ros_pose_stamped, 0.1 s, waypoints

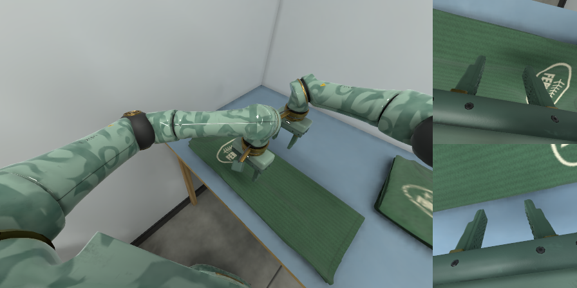R 600 -98 941, 0 -1 -100, 52 85 -1, 56. L 426 8 941, 0 -1 -100, 53 85 -1, 56. Base. Head 17 49. Camera 135 23 1388, 63 19 -75, 29 -96 0
right_pose: {position: {x: 0.5999, y: -0.0976, z: 0.9407}, orientation: {x: 0.272, y: 0.962, z: -0.006, w: 0.004}}
right_gripper: {position: 0.0559}
left_pose: {position: {x: 0.4261, y: 0.0079, z: 0.9415}, orientation: {x: 0.273, y: 0.962, z: -0.004, w: 0.001}}
left_gripper: {position: 0.0556}
base: {forward: 0.0000, left: 0.0000, turn_left: 0.000}
head: {pan: 0.298, tilt: 0.851}

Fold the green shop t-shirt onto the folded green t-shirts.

right_pose: {position: {x: 0.5995, y: -0.0976, z: 0.9351}, orientation: {x: 0.272, y: 0.962, z: -0.006, w: 0.004}}
left_pose: {position: {x: 0.4256, y: 0.0079, z: 0.9360}, orientation: {x: 0.275, y: 0.961, z: -0.003, w: 0.001}}
left_gripper: {position: 0.0549}
base: {forward: 0.0000, left: 0.0000, turn_left: 0.001}
